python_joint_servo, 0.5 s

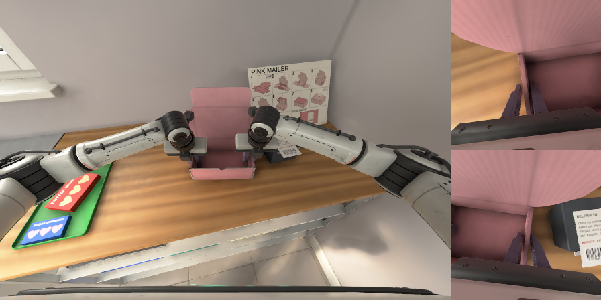R joints 66 27 -75 97 53 -88 65, 531 -98 880, 31 0 -95, 1 -100 0, 24. L joints 64 31 -75 100 53 -87 65, 524 124 868, 31 0 -95, 1 -100 0, 24. Torso joints 389. Base. Head 0 48. Camera 149 0 1356, 67 0 -74, 0 -100 0
right.servo_j([1.151, 0.473, -1.307, 1.695, 0.920, -1.538, 1.132])
right.gripper.move(0.024)
left.servo_j([1.122, 0.549, -1.309, 1.739, 0.918, -1.513, 1.137])
left.gripper.move(0.024)
torso.move(0.389)
base.move(0.000, 0.000, 0.000)
head.move(-0.001, 0.839)

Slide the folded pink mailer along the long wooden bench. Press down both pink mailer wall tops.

right.servo_j([1.278, 0.418, -1.251, 1.703, 1.002, -1.725, 1.132])
left.servo_j([1.272, 0.487, -1.241, 1.735, 1.021, -1.721, 1.123])
head.move(-0.002, 0.837)
